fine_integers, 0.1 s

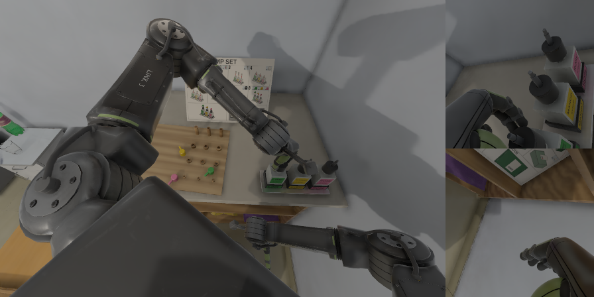R 241 -76 687, -35 -56 -75, 91 -4 -40, 96, tips 15 -12 123, 21 106 124, 4 106 125, -13 107 122, -28 104 102. L 432 67 943, -2 -1 -100, -98 21 1, 42, tips 15 -18 124, 24 -75 125, 7 -76 126, -10 -40 66, -21 -39 59. Base. Head 37 53. Camera 82 47 1418, 47 36 -80, 61 -79 0
24110,-7575,68661,19061,20878,-10560,9600,1495,-1208,12305,2111,10568,12423,395,10635,12531,-1254,10672,12162,-2815,10438,10221,43249,6733,94256,19559,-24324,15,4222,1507,-1811,12421,2389,-7516,12507,657,-7550,12553,-992,-4021,6607,-2143,-3885,5945,0,0,0,6527,9286

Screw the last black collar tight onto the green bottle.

24114,-7631,68643,19063,20889,-10558,9600,1492,-1200,12307,2112,10562,12425,393,10631,12533,-1256,10666,12164,-2816,10434,10224,43297,6682,94247,24628,-19176,-40,4247,1504,-1777,12423,2389,-7464,12504,655,-7477,12552,-996,-4026,6594,-2079,-3897,5861,15,5,1,6523,9286
